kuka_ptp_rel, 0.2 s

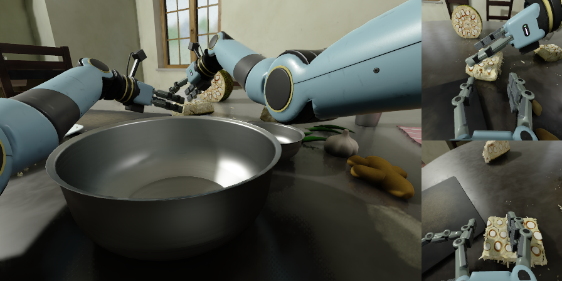R joints 78 1 43 29 -61 155, 872 -158 74, 71 41 -57, 42 -90 -13, 63. L joints 69 -18 45 43 -54 125, 792 -118 58, 53 -78 -34, -83 -56 0, 66. Torso joints 205. Camera 174 -30 156, 89 -31 -33, -33 -95 0

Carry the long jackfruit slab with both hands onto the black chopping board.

R: GRIP(62.4)
